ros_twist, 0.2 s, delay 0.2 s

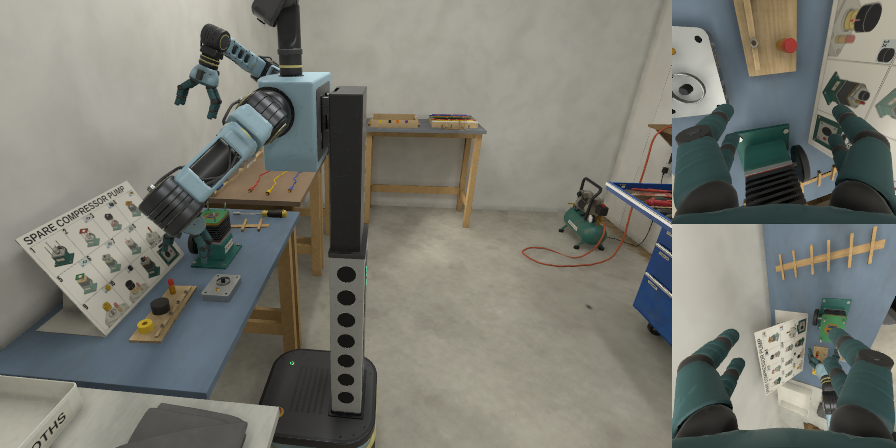R 403 -144 475, 37 11 -92, -93 1 -38, 93, tips 18 -55 131, 19 55 131, -19 55 131, -19 -55 131. L 360 139 108, 28 -9 -96, 96 1 28, 103, tips 19 59 131, 19 -61 131, -19 -61 131, -19 61 131. Base. Camera -204 1111 667, 11 -90 -42, -99 -12 0

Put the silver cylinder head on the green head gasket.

right_twist: {linear: {x: 0.000, y: 0.000, z: 0.000}, angular: {x: 0.00, y: 0.00, z: 0.00}}
right_gripper: {position: 0.094}
right_thumb: {thumb_x: 0.000, thumb_y: 0.000, thumb_z: 0.000}
right_index: {index_x: 0.000, index_y: 0.000, index_z: 0.000}
right_middle: {middle_x: 0.000, middle_y: 0.000, middle_z: 0.000}
right_ring: {ring_x: 0.000, ring_y: 0.000, ring_z: 0.000}
left_twist: {linear: {x: -0.176, y: 0.061, z: -0.063}, angular: {x: 0.11, y: 0.33, z: 0.00}}
left_gripper: {position: 0.078}
left_thumb: {thumb_x: 0.000, thumb_y: -0.032, thumb_z: 0.003}
left_index: {index_x: 0.000, index_y: 0.051, index_z: 0.008}
left_middle: {middle_x: 0.000, middle_y: 0.051, middle_z: 0.008}
left_ring: {ring_x: 0.000, ring_y: -0.051, ring_z: 0.008}
cmd_vel: {linear: {x: 0.000, y: 0.000}, angular: {z: 0.00}}
